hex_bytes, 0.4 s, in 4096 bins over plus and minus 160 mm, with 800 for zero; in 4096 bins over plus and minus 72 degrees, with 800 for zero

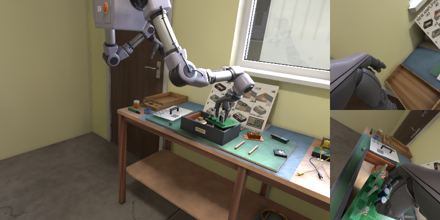R 323 403 1128, 1 100 -1, -46 1 89, 32, tips 14 21 124, 22 67 125, 5 68 125, -12 43 56, -28 40 51. L -34 182 1695, 0 100 0, -83 0 -56, 96, tips 15 12 123, 26 -105 124, 5 -106 125, -16 -106 122, -40 -102 103. Base. Camera 536, 2 32 95, 100 -7 0

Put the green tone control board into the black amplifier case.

83E8BE8587FC806659D12800800800800800800800800800800800800800800800800800800800800800000800800800800800800800800800800800800800800800800800800
